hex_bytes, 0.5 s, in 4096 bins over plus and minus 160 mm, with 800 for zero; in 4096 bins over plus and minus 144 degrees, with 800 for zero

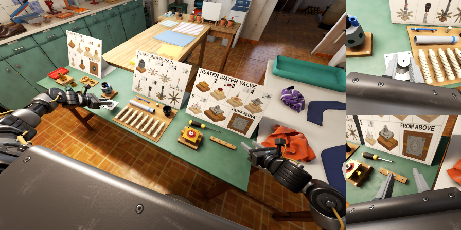R 361 572 272, -10 57 81, 99 0 13, 46. L -421 616 595, 55 62 56, 71 0 -70, 26. Base. Camera 702, 0 79 62, 100 0 0

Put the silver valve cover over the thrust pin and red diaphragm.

800800800800800800960B4FCE97AA7EF801813D5E800800800
